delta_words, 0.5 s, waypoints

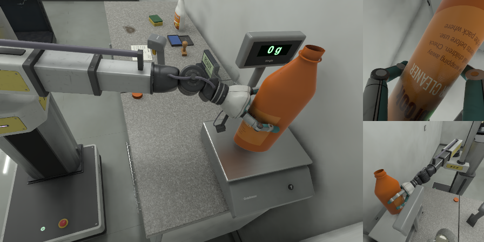R 299 393 363, 95 20 -24, 24 1 97, 85, tips 0 -41 149, 47 33 146, -45 30 146. Camera 660, 9 77 63, 99 -12 0

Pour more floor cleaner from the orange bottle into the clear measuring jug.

R left 24 away 2 tipnear 3 ccw 1 tipleft 1 close 15t500526492i492485500m511479498
